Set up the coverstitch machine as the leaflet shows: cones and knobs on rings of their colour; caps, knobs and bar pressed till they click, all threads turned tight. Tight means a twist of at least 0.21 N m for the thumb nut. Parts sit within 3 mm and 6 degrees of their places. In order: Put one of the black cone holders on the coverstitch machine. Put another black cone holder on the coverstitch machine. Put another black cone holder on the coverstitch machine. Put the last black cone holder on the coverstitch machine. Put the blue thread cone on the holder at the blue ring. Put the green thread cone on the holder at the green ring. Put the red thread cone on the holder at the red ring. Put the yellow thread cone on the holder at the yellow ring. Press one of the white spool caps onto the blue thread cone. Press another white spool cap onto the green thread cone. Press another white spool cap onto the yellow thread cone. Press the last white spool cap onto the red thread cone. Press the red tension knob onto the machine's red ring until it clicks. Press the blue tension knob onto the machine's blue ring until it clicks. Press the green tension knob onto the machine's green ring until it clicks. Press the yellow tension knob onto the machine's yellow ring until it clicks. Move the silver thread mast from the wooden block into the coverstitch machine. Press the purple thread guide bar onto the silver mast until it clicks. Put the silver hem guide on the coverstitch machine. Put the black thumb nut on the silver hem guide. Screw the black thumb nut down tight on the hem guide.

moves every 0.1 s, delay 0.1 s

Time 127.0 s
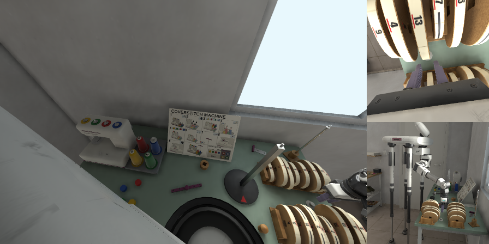C546 R663664282499600495400500510031e598583229 E529546

R500526500
R500522500500500499500
R500518500
R500515500
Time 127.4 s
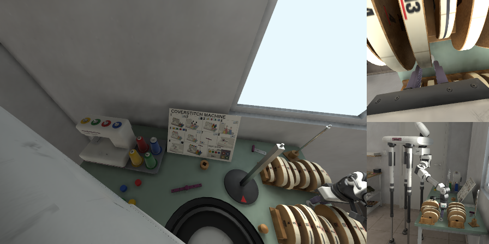C546 R663675282500600495400500510031e598588231 E529546

R500512500
R500511500
R500507500
hold
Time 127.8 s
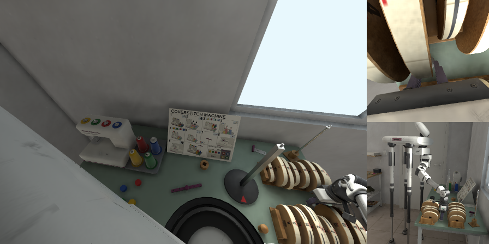C546 R663680282500600495400500510031e597591232 E529546

hold
R500499500500500500470
hold
R500500500
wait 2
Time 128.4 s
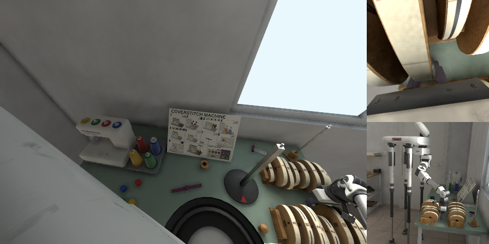C546 R663680282500600495400500510024e597591232 E529546

hold
hold
hold
R501493504
R501487507
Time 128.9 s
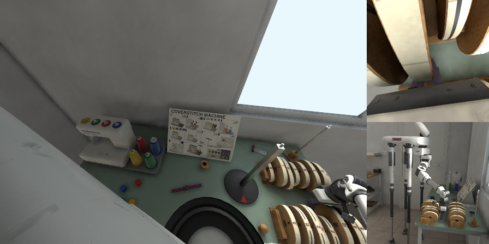C546 R663680282500600495400500510017e597590233 E529546

R501484508
R501484507
R501482507
R501480505
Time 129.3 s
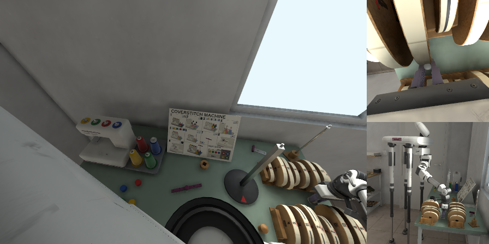C546 R664673286500600495400500510017e598586234 E529546

R501481503
R501482501
R500478500
R500473500
